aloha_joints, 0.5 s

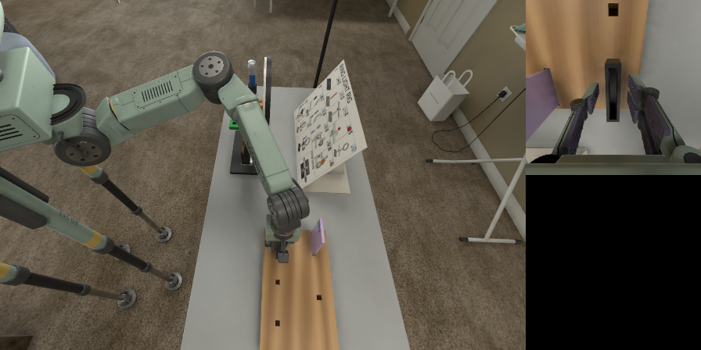R joints -3 104 103 97 77 76 25, 609 -370 791, 0 0 -100, -90 43 0, 42. Torso joints 614. Base. Camera 473 -536 1475, 23 49 -84, 92 -40 2
[-0.048, 1.820, 1.790, 1.685, 1.343, 1.332, 0.436, 0.35, 0.614, 0.000, 0.000, 0.000]

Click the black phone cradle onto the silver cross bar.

[-0.052, 1.822, 1.789, 1.696, 1.351, 1.323, 0.429, 0.00, 0.614, 0.000, 0.000, 0.000]
